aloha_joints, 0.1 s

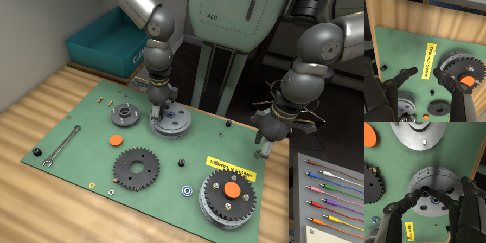R joints 116 28 -125 124 -58 9 -4, 415 -122 83, -3 3 -100, -99 -10 2, 13, tips 0 -16 144, 23 79 145, 0 15 146, -23 82 144. L joints 124 40 -125 119 -67 17 -10, 464 208 145, -1 0 -100, 100 9 -1, 32, tips 0 26 145, 23 -103 129, 0 -24 146, -23 -100 132. Torso joints 693. Base. Camera 869 65 626, -64 -15 -76, -34 94 10
[2.158, 0.693, -2.184, 2.084, -1.169, 0.288, -0.174, 0.25, 0.000, 0.026, 0.145, 0.023, -0.103, 0.129, 0.000, -0.024, 0.146, -0.023, -0.100, 0.132, 2.026, 0.482, -2.179, 2.171, -1.006, 0.148, -0.066, 0.11, 0.000, -0.016, 0.144, 0.023, 0.079, 0.145, 0.000, 0.015, 0.146, -0.023, 0.082, 0.144, 0.693, 0.000, 0.000, 0.000]

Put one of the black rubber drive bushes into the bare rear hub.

[2.158, 0.693, -2.184, 2.083, -1.169, 0.288, -0.175, 0.25, 0.000, 0.027, 0.144, 0.023, -0.103, 0.129, 0.000, -0.024, 0.146, -0.023, -0.104, 0.128, 2.019, 0.510, -2.183, 2.173, -0.988, 0.147, -0.089, 0.00, 0.000, 0.001, 0.137, 0.023, 0.080, 0.145, 0.000, -0.012, 0.132, -0.023, 0.082, 0.144, 0.693, 0.000, 0.000, 0.000]
